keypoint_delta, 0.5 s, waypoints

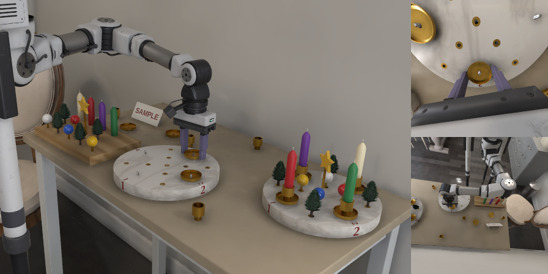R -8 530 1220, 1 100 0, -80 1 60, 53. Base. Camera 575, 2 37 93, 100 -5 0

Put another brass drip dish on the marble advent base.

R500495500511499492489500508 B500500500
